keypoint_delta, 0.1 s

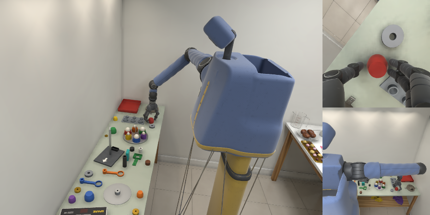R -3 1171 2017, 0 100 0, -85 0 -53, 65, tips 0 -45 177, 15 43 178, -15 43 178. Base. Camera 1979, 4 46 89, 100 -8 0

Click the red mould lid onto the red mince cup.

R500500500494500496506500503t500505500i500495500m500495500 B500500500
